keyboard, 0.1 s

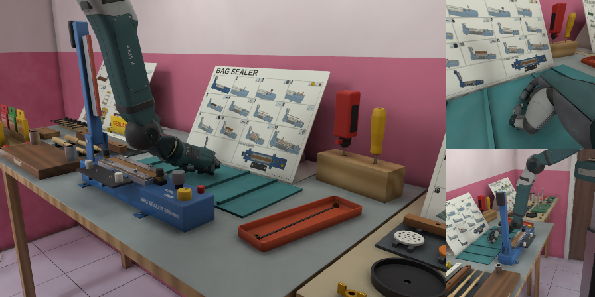R -65 329 971, -1 73 68, 100 2 0, 9, tips 18 30 107, 18 64 108, 6 43 74. Base. Camera 1138, 0 26 96, 100 1 0

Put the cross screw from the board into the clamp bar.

> s3 k2 q1 x1
